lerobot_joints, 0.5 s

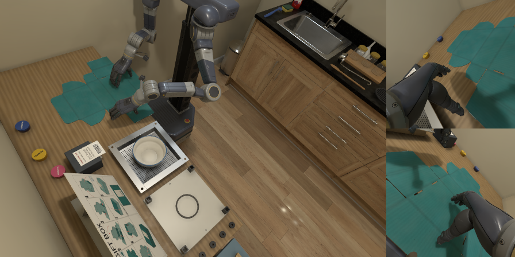R joints -16 3 -22 110 -13 -79 22, 398 -6 818, 0 0 -100, 97 25 0, 96, tips 15 -12 123, 21 106 124, 4 106 125, -13 107 122, -28 104 102. L joints 63 55 -80 90 63 -60 -7, 536 231 864, -1 -8 -100, -88 47 -3, 96, tips 15 12 123, 21 -106 124, 4 -106 125, -13 -107 122, -28 -104 102. Torso joints 569. Base. Camera 866 848 1814, -49 -30 -82, -74 64 21
{"right_j1.pos": -15.7, "right_j2.pos": 3.2, "right_j3.pos": -22.3, "right_j4.pos": 110.3, "right_j5.pos": -13.2, "right_j6.pos": -78.7, "right_j7.pos": 22.2, "right_grip.pos": 100, "right_thumb_x.pos": 15.1, "right_thumb_y.pos": -12.3, "right_thumb_z.pos": 123.0, "right_index_x.pos": 21.1, "right_index_y.pos": 106.0, "right_index_z.pos": 124.1, "right_middle_x.pos": 3.9, "right_middle_y.pos": 106.5, "right_middle_z.pos": 125.2, "right_ring_x.pos": -12.5, "right_ring_y.pos": 106.7, "right_ring_z.pos": 121.6, "right_little_x.pos": -28.1, "right_little_y.pos": 104.4, "right_little_z.pos": 102.2, "left_j1.pos": 62.7, "left_j2.pos": 55.3, "left_j3.pos": -80.4, "left_j4.pos": 89.8, "left_j5.pos": 63.3, "left_j6.pos": -59.9, "left_j7.pos": -6.5, "left_grip.pos": 100, "left_thumb_x.pos": 15.1, "left_thumb_y.pos": 12.3, "left_thumb_z.pos": 123.0, "left_index_x.pos": 21.1, "left_index_y.pos": -106.0, "left_index_z.pos": 124.1, "left_middle_x.pos": 4.0, "left_middle_y.pos": -105.9, "left_middle_z.pos": 125.1, "left_ring_x.pos": -12.5, "left_ring_y.pos": -106.9, "left_ring_z.pos": 121.5, "left_little_x.pos": -28.1, "left_little_y.pos": -104.4, "left_little_z.pos": 102.2, "t1.pos": 568.7, "forward.pos": 0.0, "left.pos": 0.0, "turn_left.pos": 0.0}

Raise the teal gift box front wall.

{"right_j1.pos": -15.9, "right_j2.pos": 2.9, "right_j3.pos": -22.4, "right_j4.pos": 110.4, "right_j5.pos": -13.1, "right_j6.pos": -78.3, "right_j7.pos": 22.3, "right_grip.pos": 100, "right_thumb_x.pos": 14.9, "right_thumb_y.pos": -12.0, "right_thumb_z.pos": 123.1, "right_index_x.pos": 21.1, "right_index_y.pos": 105.6, "right_index_z.pos": 124.3, "right_middle_x.pos": 3.9, "right_middle_y.pos": 105.9, "right_middle_z.pos": 125.8, "right_ring_x.pos": -12.6, "right_ring_y.pos": 106.7, "right_ring_z.pos": 121.6, "right_little_x.pos": -28.2, "right_little_y.pos": 104.3, "right_little_z.pos": 102.2, "left_j1.pos": 56.9, "left_j2.pos": 55.8, "left_j3.pos": -71.4, "left_j4.pos": 69.9, "left_j5.pos": 87.9, "left_j6.pos": -59.4, "left_j7.pos": -48.0, "left_grip.pos": 100, "left_thumb_x.pos": 15.1, "left_thumb_y.pos": 12.0, "left_thumb_z.pos": 123.1, "left_index_x.pos": 21.1, "left_index_y.pos": -105.7, "left_index_z.pos": 124.2, "left_middle_x.pos": 4.0, "left_middle_y.pos": -106.0, "left_middle_z.pos": 125.0, "left_ring_x.pos": -12.5, "left_ring_y.pos": -106.9, "left_ring_z.pos": 121.5, "left_little_x.pos": -28.1, "left_little_y.pos": -104.4, "left_little_z.pos": 102.2, "t1.pos": 568.7, "forward.pos": 0.0, "left.pos": 0.1, "turn_left.pos": 0.0}
